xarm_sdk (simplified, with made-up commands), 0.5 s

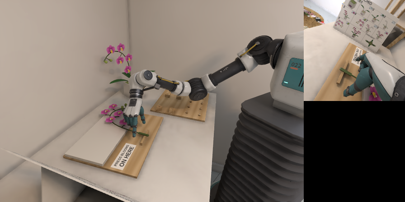R 551 -345 859, -9 19 -98, 75 66 6, 72, tips 15 -12 123, 15 106 124, 6 44 74, -10 40 68, -22 39 60. Base. Camera 824 236 1333, -45 -77 -46, -87 50 2
arm.set_servo_cartesian([551.0, -344.9, 859.2, 176.3, -11.6, 131.8])
arm.set_gripper_position(637)
arm.move_thumb(14.8, -12.0, 122.8)
arm.move_index(15.3, 106.0, 123.6)
arm.move_middle(6.2, 43.9, 74.2)
arm.move_ring(-10.2, 39.6, 68.2)
arm.move_little(-21.7, 39.1, 60.5)
base.move(0.0, 0.0, 0.0)

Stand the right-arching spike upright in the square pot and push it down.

arm.set_servo_cartesian([553.7, -363.6, 877.9, 176.0, -10.3, 121.6])
arm.set_gripper_position(385)
arm.move_thumb(14.8, 9.9, 124.7)
arm.move_index(15.3, 90.3, 125.9)
arm.move_middle(6.2, 43.9, 74.0)
arm.move_ring(-10.2, 40.2, 65.7)
arm.move_little(-21.5, 39.2, 60.3)
